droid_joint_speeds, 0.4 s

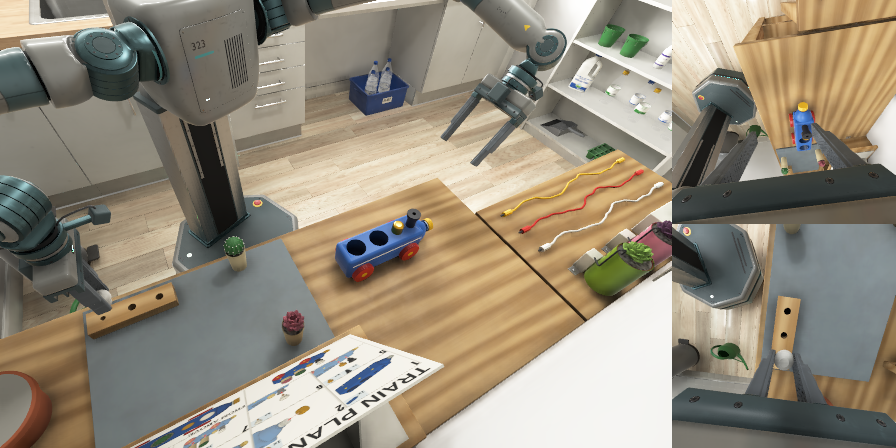R joints 60 102 -66 130 -89 82 -36, 336 -529 885, 0 0 -100, 91 -41 0, 32. L joints 116 25 -146 55 -11 82 -111, 709 234 1002, -22 -51 -83, 92 -40 0, 99. Torso joints 633. Base. Camera 844 -518 1506, -34 54 -77, 79 60 7

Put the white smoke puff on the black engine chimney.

[0.12, -0.70, 0.28, 0.07, 0.02, 0.51, 0.69, 0.82, 0.01, 0.00, 0.00, 0.01, 0.00, -0.01, 0.00, 0.22, 0.000, 0.000, 0.000, 0.000]
